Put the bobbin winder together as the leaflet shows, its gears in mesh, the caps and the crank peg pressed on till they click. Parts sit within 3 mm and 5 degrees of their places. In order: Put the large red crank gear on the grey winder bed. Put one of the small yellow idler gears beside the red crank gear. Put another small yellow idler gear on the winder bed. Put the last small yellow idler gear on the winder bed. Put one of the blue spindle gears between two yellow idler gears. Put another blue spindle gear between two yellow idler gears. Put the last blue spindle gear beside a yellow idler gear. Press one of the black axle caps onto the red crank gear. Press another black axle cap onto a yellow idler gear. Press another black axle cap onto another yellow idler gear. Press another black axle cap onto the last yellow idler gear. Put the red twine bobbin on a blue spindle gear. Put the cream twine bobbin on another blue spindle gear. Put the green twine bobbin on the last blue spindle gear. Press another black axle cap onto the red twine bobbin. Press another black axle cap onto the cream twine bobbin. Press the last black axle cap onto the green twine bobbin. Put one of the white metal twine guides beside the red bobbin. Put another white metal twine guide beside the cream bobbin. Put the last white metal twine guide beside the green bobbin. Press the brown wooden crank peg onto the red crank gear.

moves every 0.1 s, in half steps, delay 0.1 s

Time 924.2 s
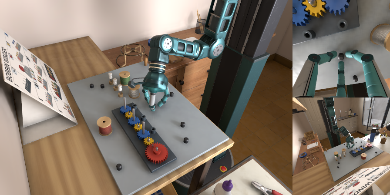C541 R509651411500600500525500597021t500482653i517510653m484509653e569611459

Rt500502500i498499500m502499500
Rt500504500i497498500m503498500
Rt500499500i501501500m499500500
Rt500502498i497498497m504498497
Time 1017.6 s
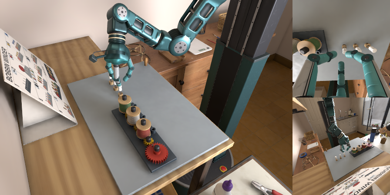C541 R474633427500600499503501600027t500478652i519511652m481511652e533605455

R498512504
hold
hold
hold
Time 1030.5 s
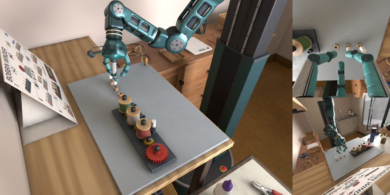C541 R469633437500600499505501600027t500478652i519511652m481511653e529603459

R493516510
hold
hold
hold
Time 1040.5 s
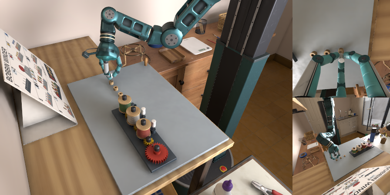C541 R461643450500600500512500599013t500486653i513507653m487508653e527602464

Rt500508496i488493494m510494494
Rt500508496
R500484500
R503456499
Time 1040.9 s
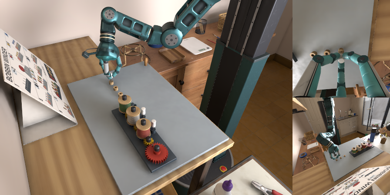C541 R461642450500600500512500599010t500488652i511506652m488507652e527602464

R513440482m510494495
R531442452500498500500
R547458427500494500500
R556472416498494499500
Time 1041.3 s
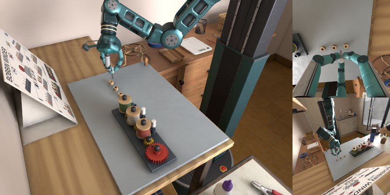C541 R466630441499600500510500599009t500488652i511506652m488507652e528602460

R558482412499494497500
R559488410501492498500
R558492412500492500500
R558496412498492499500
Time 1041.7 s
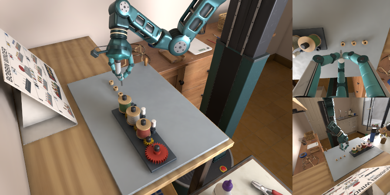C541 R479627422500600500505500600009t500488652i511506652m488507652e534606452

R553500417498490499500
R547504427500492500500
R536508446500494500500
R520514470
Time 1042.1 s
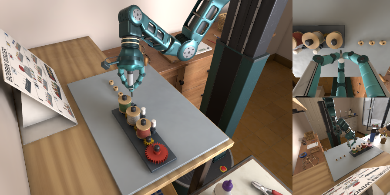C541 R489628407500600501499499600009t500488652i511506652m488507652e539607447

R507512490
R501508498
hold
R500500500
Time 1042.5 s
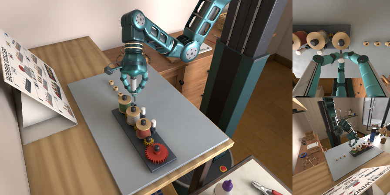C541 R490630406500600500499500600009t500488652i511506652m488507652e540608446

hold
Ri489494494m509494495
hold
hold
R502518501500498504500
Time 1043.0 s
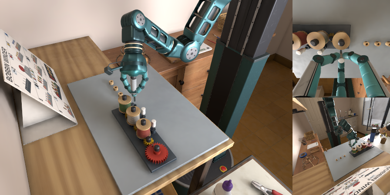C541 R490630406500600500499500600009t500488652i511506652m488507652e540608446

R503534499501498507500
R503534499
R500522500
R500522500499500502500
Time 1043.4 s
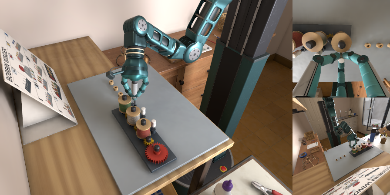C541 R490636406497600501498499600009t500488652i511506652m488507652e544609448

R500526500m509493495
R500518500i489494493m509493495
R500506500m509493495
Rm509493495
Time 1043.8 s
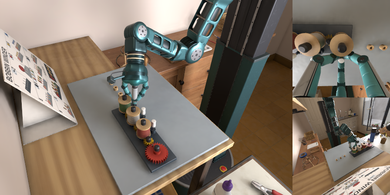C541 R490640406496600500498500600009t500488652i511506652m488507652e546610448

Rm509493495
Rt500505498i492495496m507495496
Rt500502499i497498499m502498499
Rt500499500i501500500m499500500
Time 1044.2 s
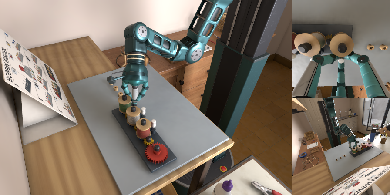C541 R490640406496600500498500600010t500487652i511506652m488507652e546610449

Rt500499500m499501500
Rt500498500i501501500m498501500
Rt500497500i502501500m498501500
Rt500494500i506503500m495503500
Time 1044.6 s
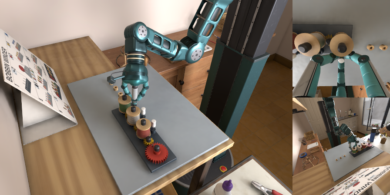C541 R490640406496600500498500600014t500485652i513507652m486508652e546610449

Rt500492500i508504500m494503500
Rm495503500
hold
R500494500
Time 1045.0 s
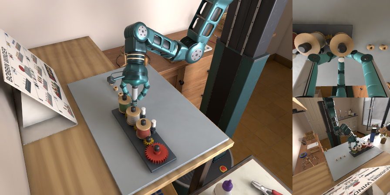C541 R490640406496600500498500600029t500477652i520511652m481511652e546610449

R500468500
R500440504
R504432530500506500500
R509442563499514497500
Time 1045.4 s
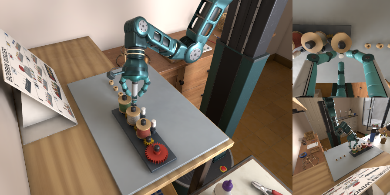C541 R490631407496600500498500600030t500477652i520512652m480512652e543609448

R511470591498522499500
R514494605497526501500
R517506611498528504500
R517508613498530505500
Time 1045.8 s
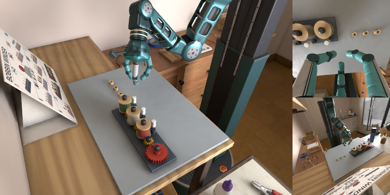C541 R492626426495600499515502599030t500477652i520512652m480512652e548612457

R516512610498534504500
R514514610500536500500
R515516608501536498500
R513518607502536496500
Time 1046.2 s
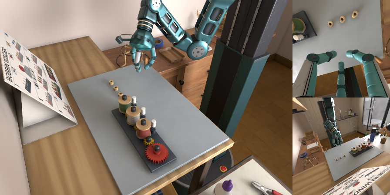C541 R496628449493600498538504592030t500477652i521512652m480512652e558614464

R512518604502538495500
R513520602502538492500
R513522602500538491500
R512522600502536492500
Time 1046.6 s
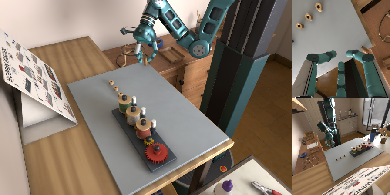C541 R499632471497600499562503578030t500477652i521512652m480512652e561615467

R509522590502532495500
R507522576502528496500
R506522549501518498500
R503520521502508501500
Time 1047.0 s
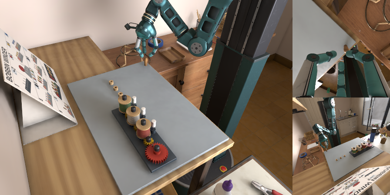C541 R501637489501600499578500563030t500477652i521512652m480512652e561615470

R502512505
R500504500
hold
hold
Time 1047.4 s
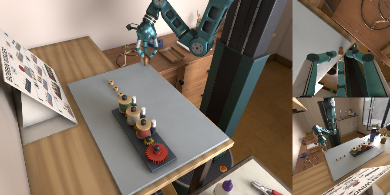C541 R501639490500600500579500561030t500477652i521512652m480512652e562615470

hold
R500518500
R502536501
R502532501
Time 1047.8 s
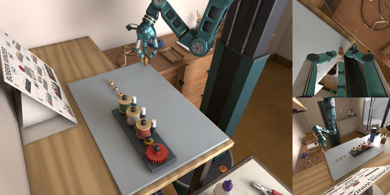C541 R501641490500600500579500561030t500477652i521512652m480512652e564615469

R500516500
R500506500500502500500
hold
hold
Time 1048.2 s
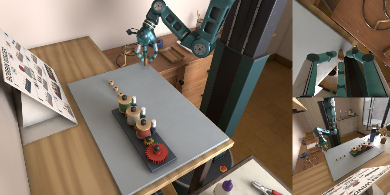C541 R501645490500600500579500561030t500477652i521512652m480512652e565615468

hold
Rt500505500i495497500m504497500
Rt500510500i490494500m509495500
Rt500504500i497498500m503498500
Rt500504498i494497497m506497497
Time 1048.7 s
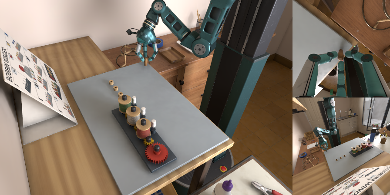C541 R501645490500600500579500561018t500483652i515509653m485509653e565615468

Rt500507497i490494495m510494495
Rt500509497i489493495m511493495
R501490489500496500500
R502468472500492500500
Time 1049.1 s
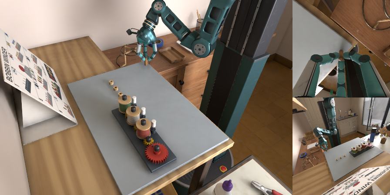C541 R501644490500600500579500561013t500485652i512507652m487507651e565615468

R501458445500486500500
R502466413500476500500
R505476392500470500500
R505478388500466500500
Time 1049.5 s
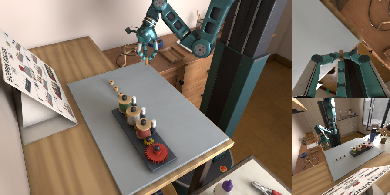C541 R502637476500600500570500571013t500485652i512507652m487507652e565615465

R503478387498464499500
R502478389498466499500
R503478387498466499500
R505480388498466499500
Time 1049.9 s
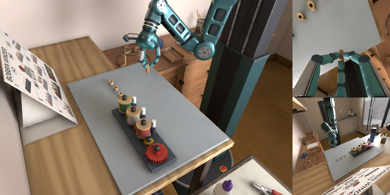C541 R503633453500600501551499586013t500485652i512507652m487507652e563615462

R504480385498466499500
R503480387497468501500
R503482387497472501500
R504484385496474498500
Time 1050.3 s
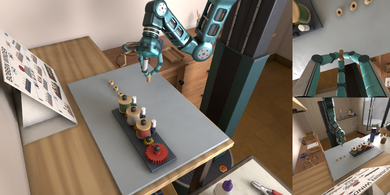C541 R504628429500600501529499596013t500485652i512507652m487507652e556614456

R502484384498474499500
R501484386498476499500
R502484384497480501500
R503486387497484501500
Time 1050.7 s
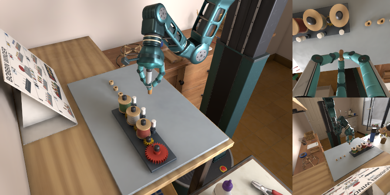C541 R505625405500600501511499599013t500485652i512507652m487507652e548610445

R505488388498484499500
R503488387498486499500
R503490387497488501500
R504496385497490501500
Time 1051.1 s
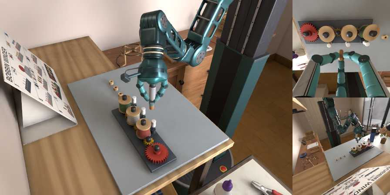C541 R506623381500600501500499600013t500485652i512507652m487507652e543604432

R502508393497492501500
R502520409
R501524435497496501500
R501524465
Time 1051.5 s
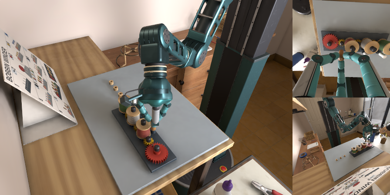C541 R507625360500600501495499600013t500485652i512507652m487507652e542599422

R499518488
R498508499
hold
hold
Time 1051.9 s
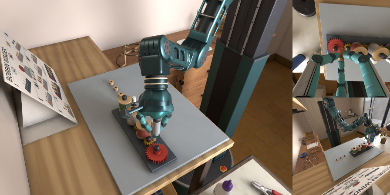C541 R507628357500600500494500600013t500485652i512507652m487507652e542599421

hold
hold
R499522502499500502500
R497542501
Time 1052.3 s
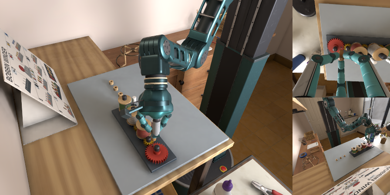C541 R506628357500600499494501600013t500485652i512507652m487507652e543600422

R500542500497500501500
R498524499
R500512500
R500504500
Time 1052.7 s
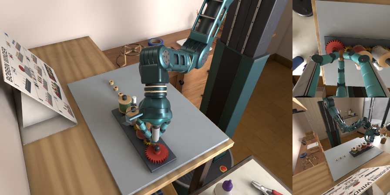C541 R506635357499600498494502600013t500485652i512507652m487507652e544601424

hold
hold
R500506500t500515492i481490488m519489488
R500514500t500525484i469483476m531482476
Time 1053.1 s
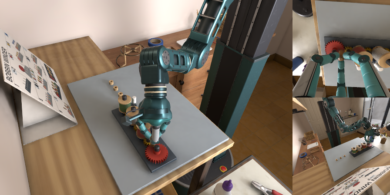C541 R506635357499600498494502600013t500486652i512507652m487507652e544601424

R500524500t500530479i465480468m536479468
R500530500i464480467m536479467
R502530501
R500522500
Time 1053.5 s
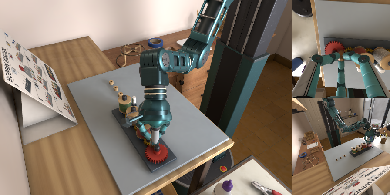C541 R506638357499600497494503600010t500487651i511507651m488507651e545602425

R500504500i465480468
R500490500
R500488500
R500490500
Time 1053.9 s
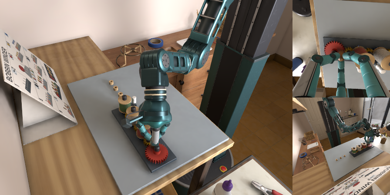C541 R506637357499600498494502600010t500487651i511507651m488507651e544602425

hold
hold
hold
Rt500523486i471483477m529483477
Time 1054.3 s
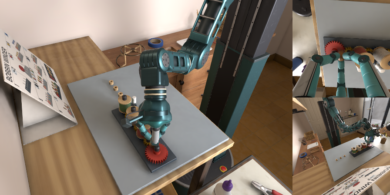C541 R506637357499600498494502600010t500487651i511507651m488507651e544602424

Rt500508496i489494494m511494494
Rt500499500i501500500m500500501
Rt500499500m499500500
Rt500499499i501501499m499501499
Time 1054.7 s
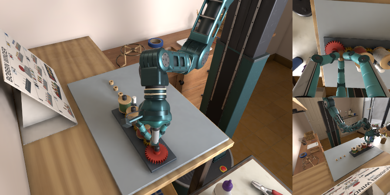C541 R506636357499600498494502600014t500485651i513508652m486508652e544601424

Rt500498499i501501499
Rt500495500i505503500m496502499
Rt500494501i505503501m495503501
Ri505503501
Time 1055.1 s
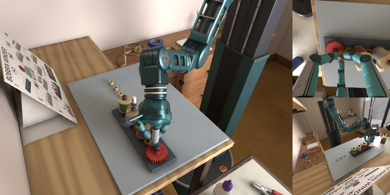C541 R506636357499600498494502600021t500481651i516509651m484509651e544601424

Rt500497501
R500496500i502501501
R500476500
R500456500
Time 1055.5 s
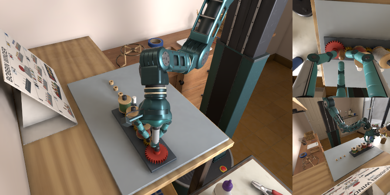C541 R506635357499600498494502600029t500477652i520511652m481511652e544601424

R500446500
R502442505
R514434522
R528432544
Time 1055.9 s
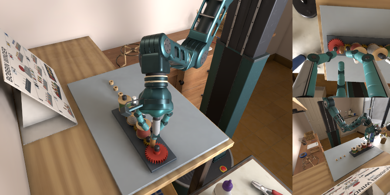C541 R507623358499600498494502600029t500477652i520512653m481511652e542599422

R543446566
R551464581
R555480587499500502500
R553492581497500503500
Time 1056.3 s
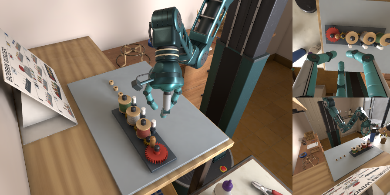C541 R516613372498600497494503600029t500477652i520512653m481511652e546604428

R534500551
R513502519
hold
hold
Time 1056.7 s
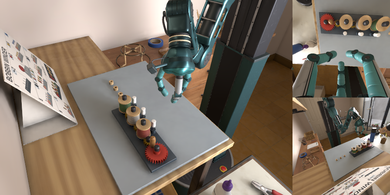C541 R522612381497600495494505600029t500477652i520512653m481511652e549607433

hold
hold
hold
hold
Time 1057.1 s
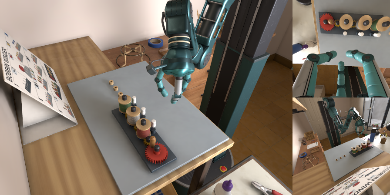C541 R522613381497600496494504600029t500477652i520512653m481511652e549607432

hold
hold
hold
hold
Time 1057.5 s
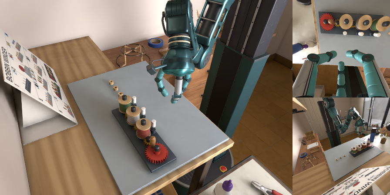C541 R521613380497600496494504600029t500477652i520512653m481511652e549607432

hold
hold
hold
hold
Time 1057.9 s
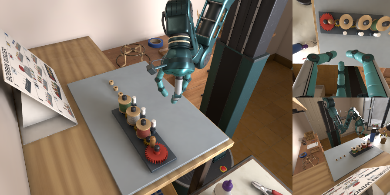C541 R522613381497600496494504600029t500477652i520512653m481511652e549607432

hold
hold
hold
hold
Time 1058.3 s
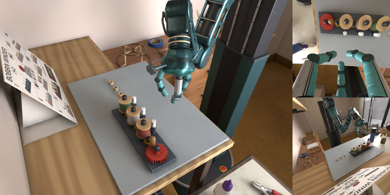C541 R522613380497600496494504600029t500477652i520512653m481511652e549607432

done
